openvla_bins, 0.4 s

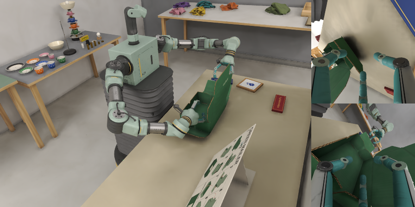R 226 33 1259, 50 -35 79, 77 -23 -60, 59, tips 0 -38 146, 32 19 146, -33 19 147. L 441 -164 1523, -27 96 2, 46 11 88, 69, tips 0 38 147, 45 -26 147, -32 -19 146. Base. Camera 878, -8 -81 -58

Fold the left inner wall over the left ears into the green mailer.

128 128 128 128 128 128 110 128 128 128 128 128 128 129 128 127 124 155 135 104 121 139 77 128 117 125 115 135 126 141 135 124 128 128 128
